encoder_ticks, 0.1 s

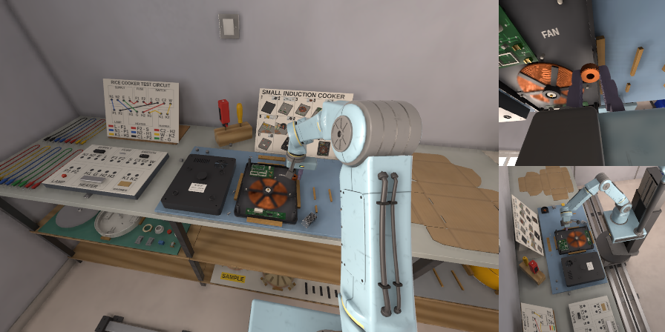R joints -11 34 3 95 -18 61 -2, 578 119 68, -1 0 -100, 1 -100 0, 23. Torso joints 403. Base. Camera 22 198 597, 74 12 -67, 16 -99 0
1926,2430,2084,3128,1839,2743,2022,23,403,0,0,2048

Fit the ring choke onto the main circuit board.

1879,2491,2083,3011,1819,2807,2045,13,403,0,0,2048
